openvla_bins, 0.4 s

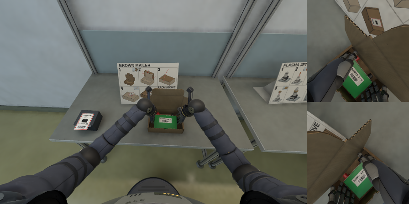R 90 72 700, -83 16 53, 55 31 77, 28, tips 55 104 74, 27 143 97, 3 151 104, -18 145 97, -40 123 85. L 69 73 705, 84 21 49, 54 -27 -80, 26, tips 54 -104 74, 26 -143 97, 4 -148 106, -18 -145 98, -40 -123 85. Base. Head 0 50. Camera 1502, 0 -64 -77

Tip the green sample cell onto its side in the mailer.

129 130 132 128 140 123 32 128 128 128 128 128 128 128 128 128 128 128 128 128 128 128 128 130 132 129 116 132 26 128 128 128 128 128 128 128 128 128 128 128 128 128 128 128 128 128 128 128 128
